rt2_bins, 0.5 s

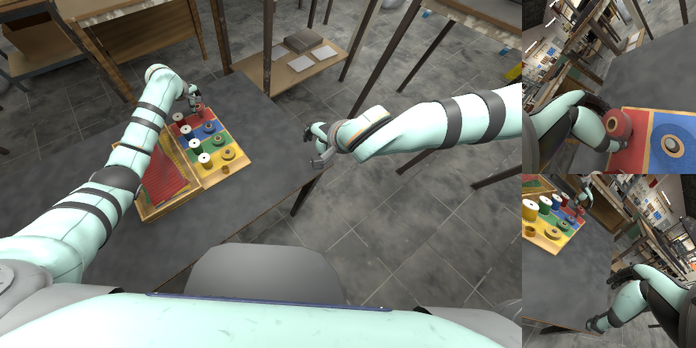R 427 -114 161, 0 0 -100, 95 32 0, 65, tips 13 0 105, 18 78 106, 4 78 106. L 662 270 65, 0 0 -100, -100 1 0, 44, tips 13 -10 105, 18 -67 105, 3 -67 105. Base. Camera 142 4 582, 44 3 -90, 5 -100 -1

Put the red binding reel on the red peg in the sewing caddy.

0 128 128 128 128 128 128 49 128 128 128 128 128 128 128 128 128 127 128 122 128 129 128 162 128 128 128 128 128 128 128 128 128 128 128 128
